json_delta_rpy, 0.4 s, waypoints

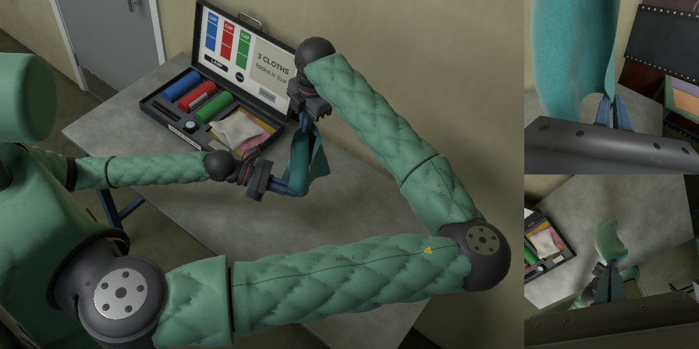R 688 -142 442, 0 0 -100, -26 -97 0, 2. L 646 -158 229, 43 -88 -21, -90 -44 -1, 7. Base. Camera -34 -569 1317, 49 37 -79, 64 -77 3

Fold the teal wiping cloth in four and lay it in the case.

{"right": {"position": {"x": 0.0, "y": -0.1, "z": 0.0}, "rotation": {"roll": -0.1, "pitch": 0.0, "yaw": 0.0}, "grip": 0.04}, "left": {"position": {"x": 0.7, "y": 0.3, "z": -0.4}, "rotation": {"roll": 0.1, "pitch": 0.2, "yaw": -0.5}, "grip": 0.04}}
